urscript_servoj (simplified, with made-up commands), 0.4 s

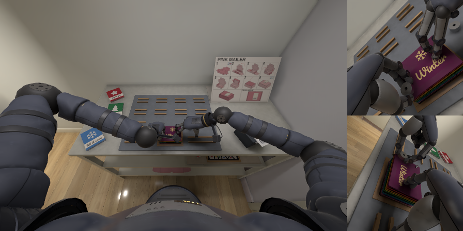R joints 47 48 -69 112 81 -47 -30, 430 -71 61, 3 15 -99, 17 97 15, 96, tips 16 -9 124, 24 102 126, 6 102 125, -10 40 66, -21 39 59. L joints 86 30 -119 129 29 -78 110, 411 66 69, 0 0 -100, -99 11 0, 16, tips 12 -32 124, 25 -62 125, 6 -64 125, -10 -43 56, -22 -42 51. Torso joints 712. Base. Head 0 52. Camera 124 0 616, 61 0 -79, 0 -100 0
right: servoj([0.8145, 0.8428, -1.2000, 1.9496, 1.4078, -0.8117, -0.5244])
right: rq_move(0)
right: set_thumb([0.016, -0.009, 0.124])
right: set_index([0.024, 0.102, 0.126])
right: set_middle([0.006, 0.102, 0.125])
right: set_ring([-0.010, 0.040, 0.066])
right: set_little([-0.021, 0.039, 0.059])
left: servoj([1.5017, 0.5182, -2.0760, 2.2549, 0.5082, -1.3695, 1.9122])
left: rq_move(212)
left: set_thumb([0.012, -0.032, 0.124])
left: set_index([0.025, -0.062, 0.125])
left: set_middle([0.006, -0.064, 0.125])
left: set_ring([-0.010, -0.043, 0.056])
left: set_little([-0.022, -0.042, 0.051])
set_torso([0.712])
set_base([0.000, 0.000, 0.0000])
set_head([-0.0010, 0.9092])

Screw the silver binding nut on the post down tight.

right: servoj([0.8177, 0.8379, -1.2049, 1.9432, 1.4017, -0.8220, -0.5180])
right: rq_move(6)
right: set_middle([0.006, 0.099, 0.126])
left: servoj([1.5032, 0.5190, -2.0748, 2.2513, 0.5114, -1.3662, 1.9092])
left: rq_move(252)
left: set_thumb([0.014, -0.061, 0.112])
left: set_index([0.022, -0.048, 0.120])
left: set_middle([0.005, -0.050, 0.119])
left: set_ring([-0.011, -0.043, 0.056])
set_head([-0.0007, 0.9070])
